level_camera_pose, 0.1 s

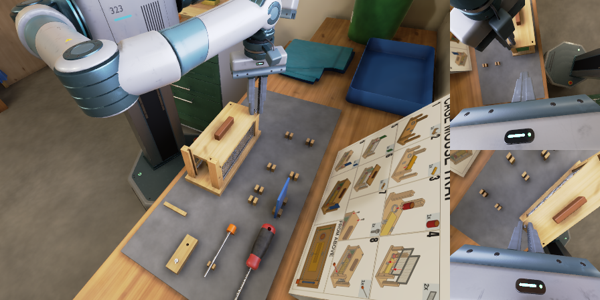R 59 441 539, 0 100 0, -99 0 -13, 14. L 84 367 667, -17 94 -30, -86 0 50, 0. Base. Camera 1362, -5 75 66, 100 7 0
R515610385500600500401500487014 L521592417483594470414500550000 B500500500

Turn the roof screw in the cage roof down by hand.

R515610385500600500430500429014
